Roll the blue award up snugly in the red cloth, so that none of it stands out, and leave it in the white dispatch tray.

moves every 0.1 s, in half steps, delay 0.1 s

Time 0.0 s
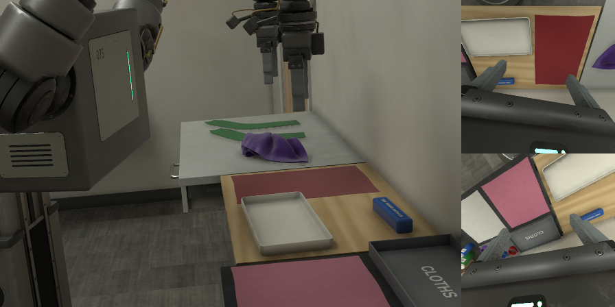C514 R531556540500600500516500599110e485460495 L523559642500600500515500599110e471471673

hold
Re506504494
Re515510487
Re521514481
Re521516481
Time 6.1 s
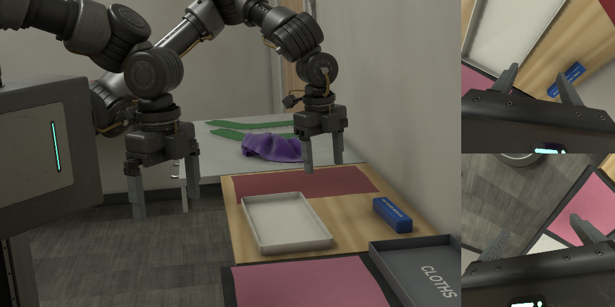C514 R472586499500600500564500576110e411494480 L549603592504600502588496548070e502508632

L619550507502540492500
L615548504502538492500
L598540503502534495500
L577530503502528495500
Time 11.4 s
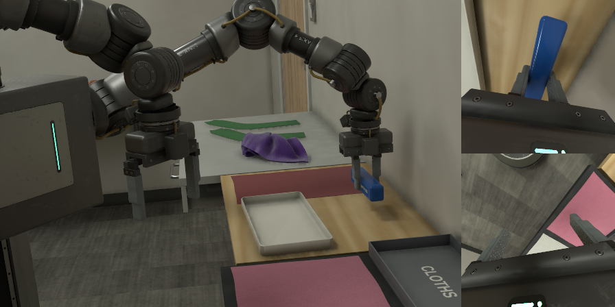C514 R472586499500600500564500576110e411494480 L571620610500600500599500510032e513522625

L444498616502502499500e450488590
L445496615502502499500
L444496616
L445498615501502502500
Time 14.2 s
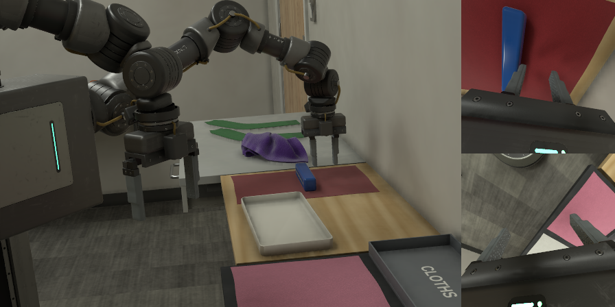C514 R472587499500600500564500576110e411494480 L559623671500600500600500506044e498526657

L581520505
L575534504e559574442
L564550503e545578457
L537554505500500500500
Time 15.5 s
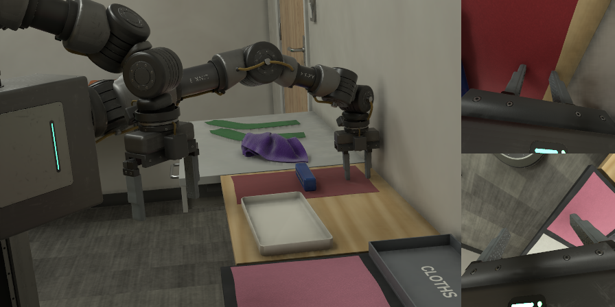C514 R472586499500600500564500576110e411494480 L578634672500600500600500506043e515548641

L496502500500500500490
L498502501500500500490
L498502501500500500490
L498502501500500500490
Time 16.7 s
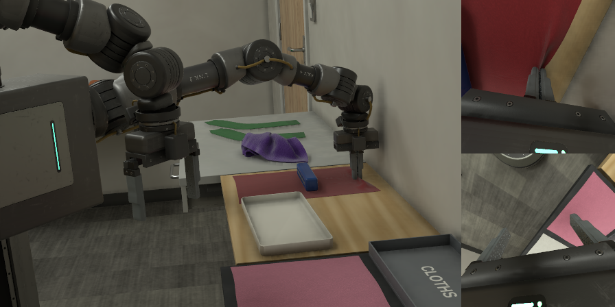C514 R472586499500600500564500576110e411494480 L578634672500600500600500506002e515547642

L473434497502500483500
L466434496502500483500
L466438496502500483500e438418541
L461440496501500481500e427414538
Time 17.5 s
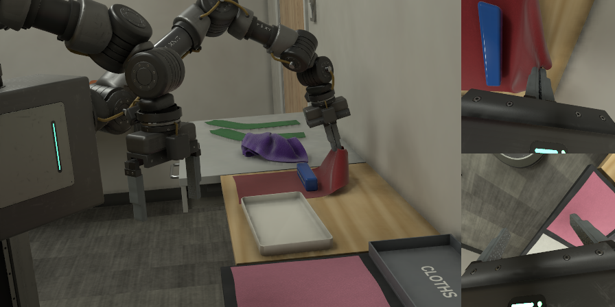C514 R472587499500600500564500576110e411494480 L563611671525597502597475505002e488514659

L401490491500500472500
L404512492501500474500
L408536492502500478500
L423558493500500484500
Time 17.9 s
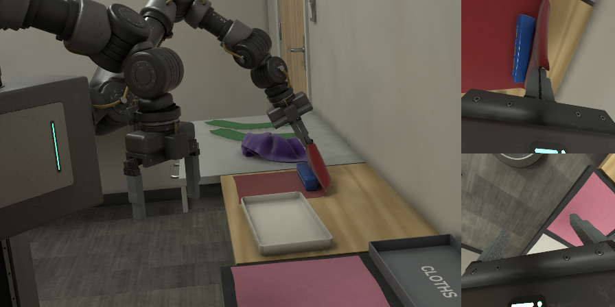C514 R472586499500600500564500576110e411494480 L543608670544590503590456505002e464506669

L444580495
L465588499e515548526
L484586500
L496562500
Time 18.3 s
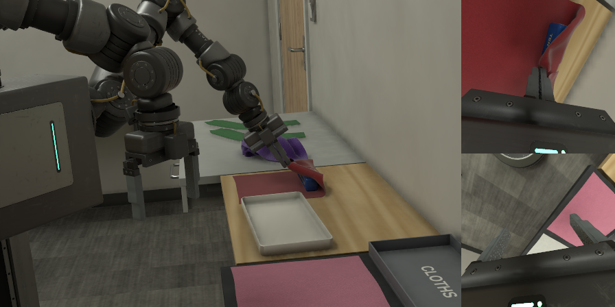C514 R472586499500600500564500576110e411494480 L531623669550586503586450505002e458513676

L499530498
hold
hold
hold
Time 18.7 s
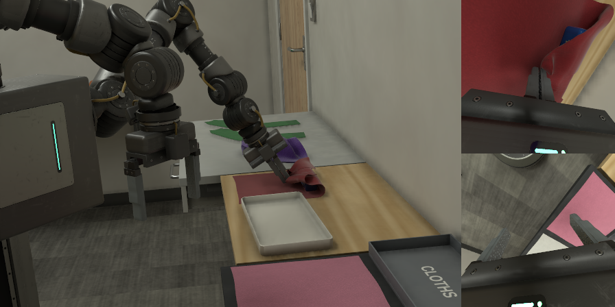C514 R472586499500600500564500576110e411494480 L531631669550587503586450505002e462518678

hold
L474480499499500519540
L458458498497500536540
L488440500496500550540
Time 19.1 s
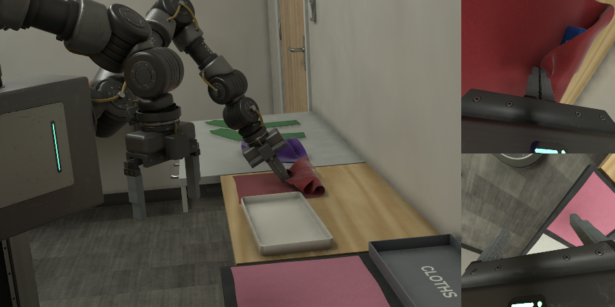C514 R472587499500600500564500576110e411494480 L529630669546589503588454505002e462516677

L539438501497500557540
L588460506496500555540
L606496505496500546535
L577534503497500527500
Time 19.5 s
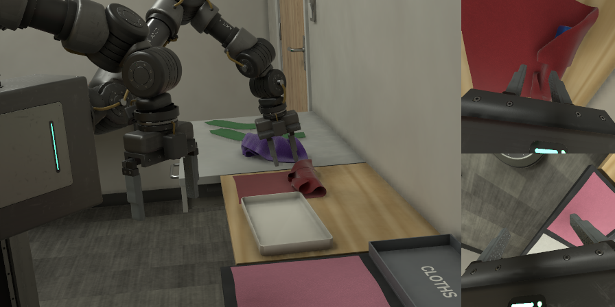C514 R472586499500600500564500576110e411494480 L534618670512599501599488506042e476509665

L535554501
L507540501500500500500
hold
hold
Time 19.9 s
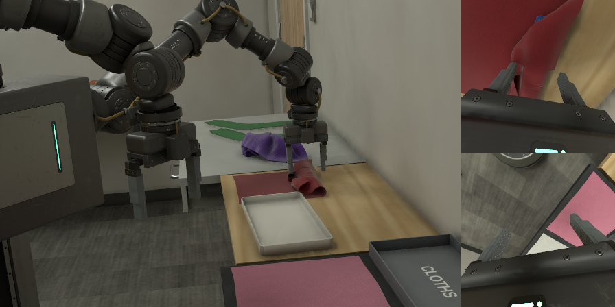C514 R472587499500600500564500576110e411494480 L544627670500600500600500506075e491520660

hold
hold
L498500501500500500460
L498498501500500500460
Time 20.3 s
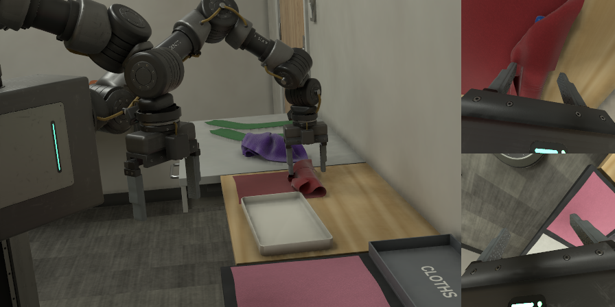C514 R472587499500600500564500576110e411494480 L544627670500600500600500506075e491520661

L500498500501500497460
L502498499502500492500
L502496499500500484460
L500494500501500477460
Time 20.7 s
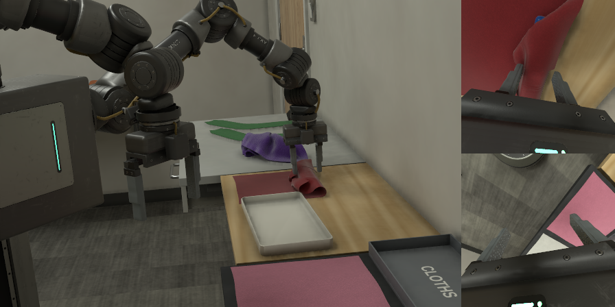C514 R472587499500600500564500576110e411494480 L545627670502600500600498506047e490520661

L503494501503500464490
L505492502505500451490
L504492500504500438490
L504494500505500431500
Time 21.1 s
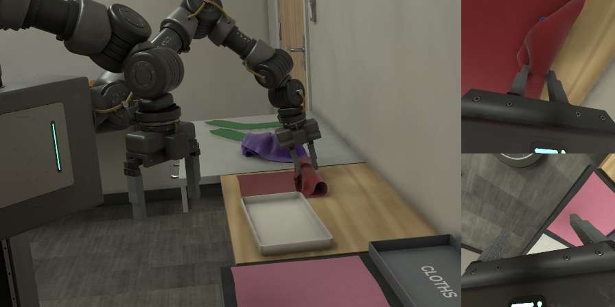C514 R472587499500600500564500576110e411494480 L545626670526597502596474505034e479517668

L504498500505500426500
L507502501503500427500
L505504502502500435500
L504504503503500448500
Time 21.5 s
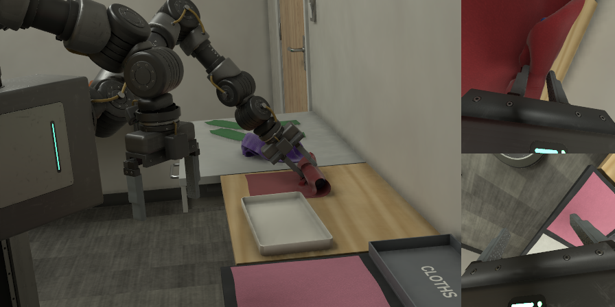C514 R472586499500600500564500576110e411494480 L546626670569572504572431504033e464523680

L501502502503498469500
hold
L501498497501500497500
hold
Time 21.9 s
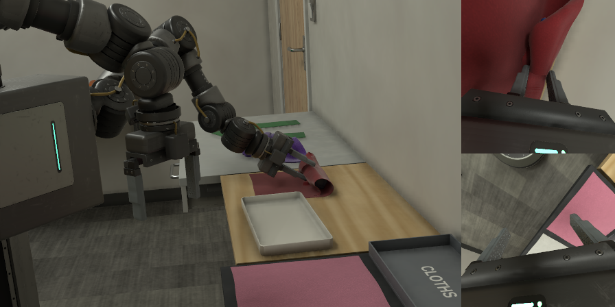C514 R472586499500600500564500576110e411494480 L547626671584553505553415504033e462533685

L500498500
L498498501500500500510
L491498500500500504504
L480496497499500510500
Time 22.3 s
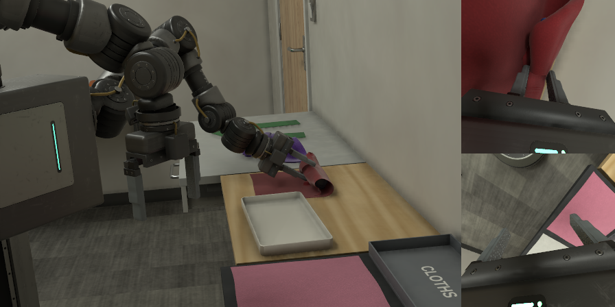C514 R472586499500600500564500576110e411494480 L547626670584553505553415503036e462533685

L469494497498500522500
L460492497498500533500
L457490497497500543500
L459486496497500548500
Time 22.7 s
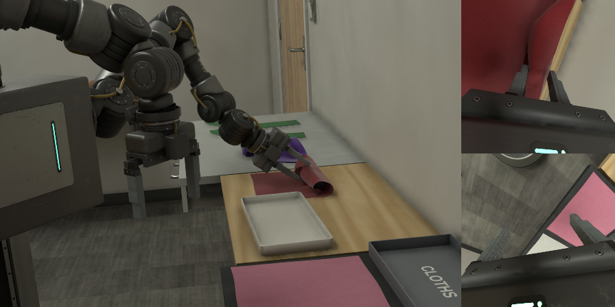C514 R472586499500600500564500576110e411494480 L541625670576564505564424504037e460525682

L471474498498500549500
L484466500497500548500
L493474499499500531500
L497490499500500512500
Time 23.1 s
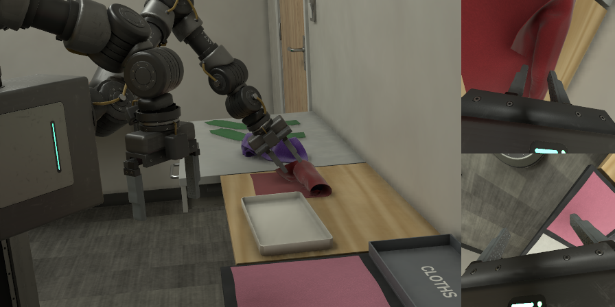C514 R472586499500600500564500576110e411494480 L535621670551586503586449505037e463509672

hold
hold
hold
L516494500499500526540
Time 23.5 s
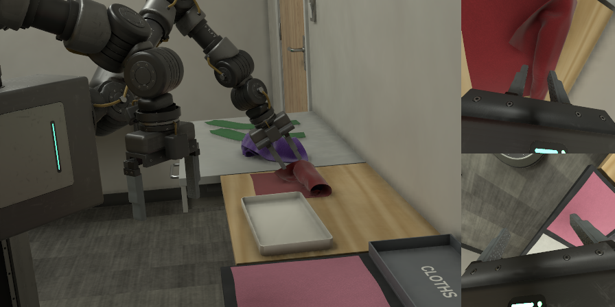C514 R472586499500600500564500576110e411494480 L535620670547588503588453505037e464508670

L531490503495500553540
L547496501495500565539
L548512500497500559500
L531534499497500540500
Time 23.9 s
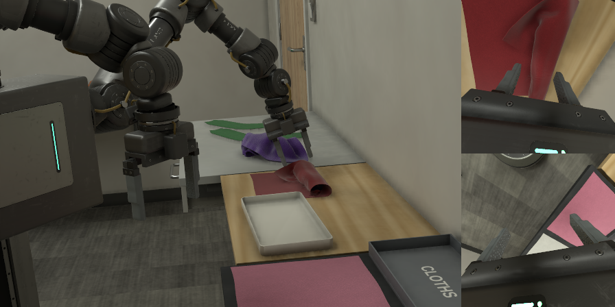C514 R472586499500600500564500576110e411494480 L540618670520598501598480506068e478508662

L511548499498500522500
L498534501
hold
L500498500
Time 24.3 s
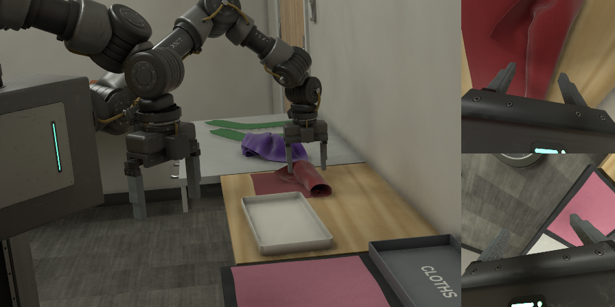C514 R472587499500600500564500576110e411494480 L544626670500600500600500506078e492517657

L499498498500500500500
hold
L500500500
L500504500500500500460
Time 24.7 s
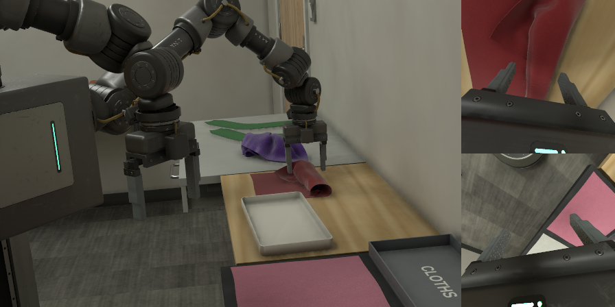C514 R472587499500600500564500576110e411494480 L544626670500600500600500506078e492517657

L500510500500500500460
L500510500501500497460
L502506499501500493460
L502498499500500488460
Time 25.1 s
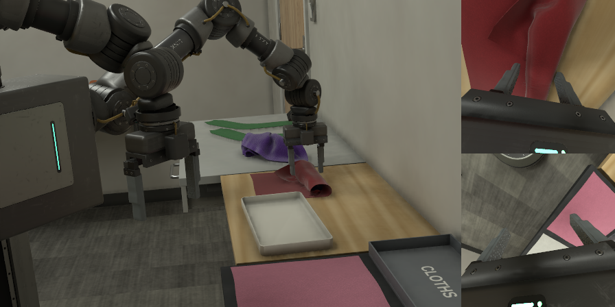C514 R472587499500600500564500576110e411494480 L544627670500600500600500506057e492518658

L502494499501500481490
L503494501502500471490
L505492502503500457490e443478534
L507492501504500445490
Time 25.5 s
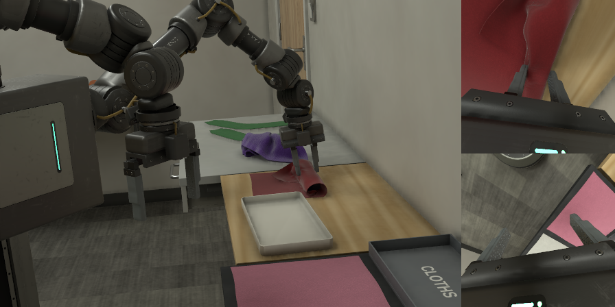C514 R472587499500600500564500576110e411494480 L545627670513599501599487506038e487516662

L507494501504500434500
L509496500504500429500
L508498502503500427500
L508502502505500431500
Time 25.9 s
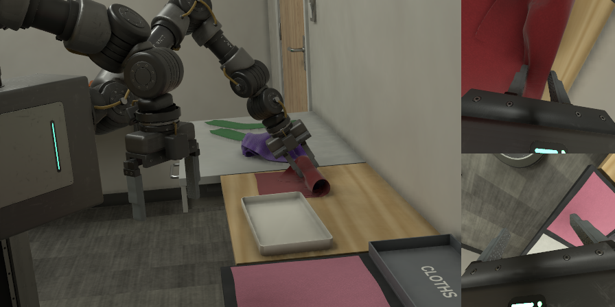C514 R472586499500600500564500576110e411494480 L546626670554584503584446505038e472516672

L505504502505498440500
L504504503504498459500
hold
hold
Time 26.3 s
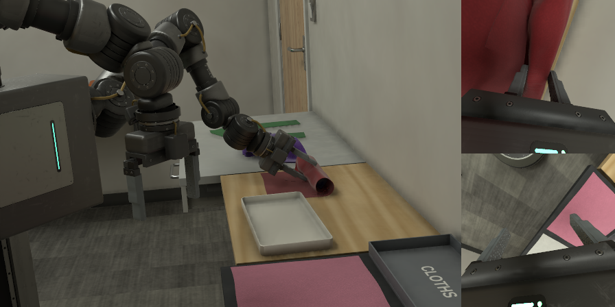C514 R472586499500600500564500576110e411494480 L547626670584555505555416504038e467530682

hold
L501500502500500500500
hold
hold
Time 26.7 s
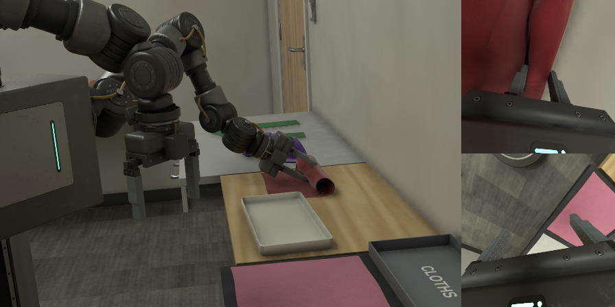C514 R472586499500600500564500576110e411494480 L548626670585553505553415503038e467531682

L499500498500500500510
L492500498500500504504
L481498499500500509500
L469494499500500521500
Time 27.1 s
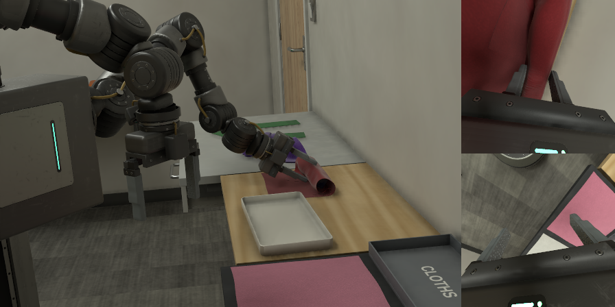C514 R472586499500600500564500576110e411494480 L547627670584554505554416504047e467531682

L460492497498500533500
L456490495497500543500
L457486497497500548500
L469474497498500549500
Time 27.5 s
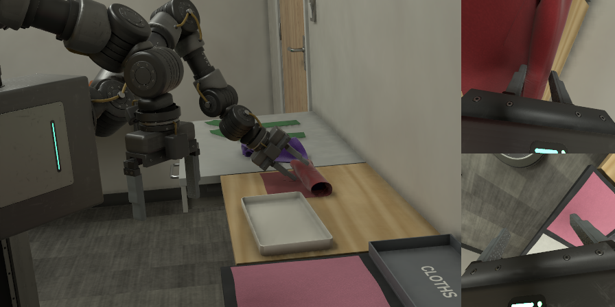C514 R472586499500600500564500576110e411494480 L540625670572570504570428504042e465519677

L481464499497500548500
L492472498498500533500
L497488499
hold
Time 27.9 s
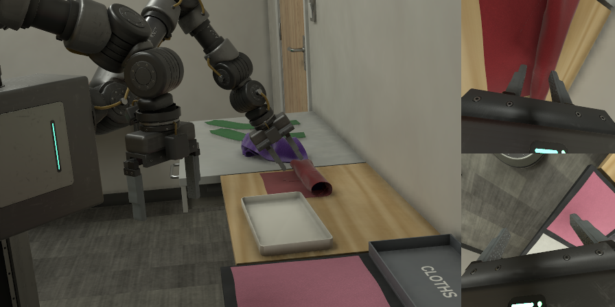C514 R472587499500600500564500576110e411494480 L535620670548588503588452505042e468505667

hold
hold
L516494500499500526536
L531488503497500552500e581494441
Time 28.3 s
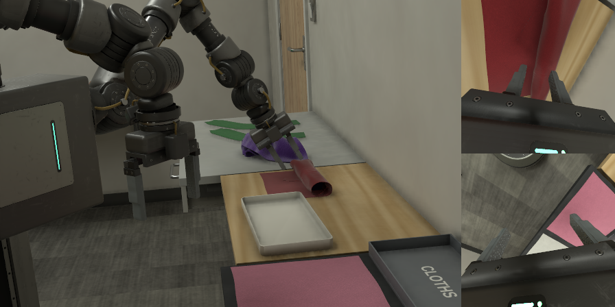C514 R472586499500600500564500576110e411494480 L535620670546588503588453505042e468505666

L545496502495500565500
L546512500497500559500
L532534500496500541500
L512548500498500522500
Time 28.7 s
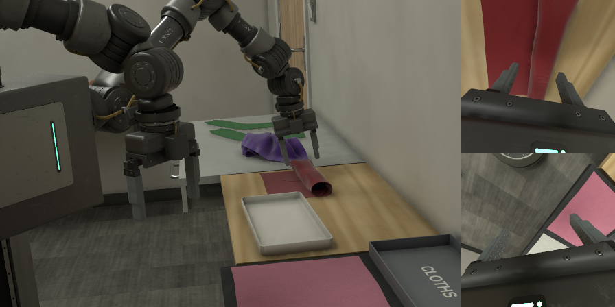C514 R472587499500600500564500576110e411494480 L543619670510599501599490506077e487508655

L500536500499500507500
hold
hold
hold
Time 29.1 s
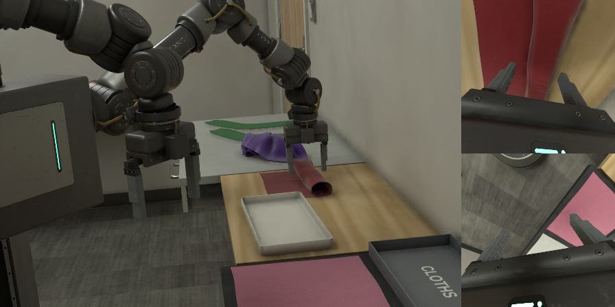C514 R472586499500600500564500576110e411494480 L545626670500600500600500506078e494515653

hold
L500502500500500500460
L500504500500500500460
L500502500501500497460
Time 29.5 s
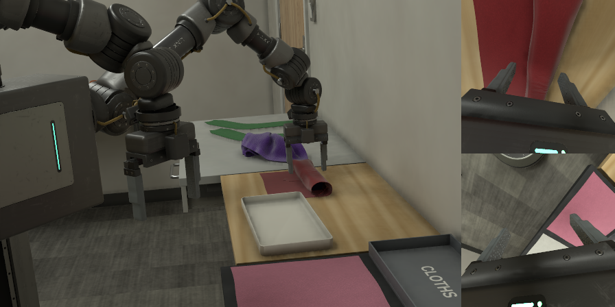C514 R472586499500600500564500576110e411494480 L545626670500600500600500506078e494515653

L500500500501500493460
L500496500500500484460
L500496500502500476460
L503494501503500464490
